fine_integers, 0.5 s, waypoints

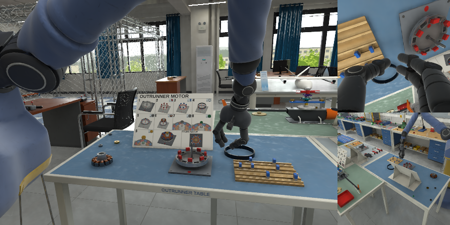R 364 -779 110, 41 9 -91, 44 85 29, 14, tips 0 -19 177, 15 18 178, -15 17 178. Base. Camera -493 -601 441, 97 6 -23, 5 -100 -4
36423,-77901,11008,7125,26495,2818,1358,0,-1856,17657,1517,1784,17815,-1517,1720,17783,0,0,0

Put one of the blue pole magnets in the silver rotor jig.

39919,-88165,7552,9013,23194,3957,1300,0,-1865,17656,1517,1781,17811,-1517,1699,17810,-10,3,-3
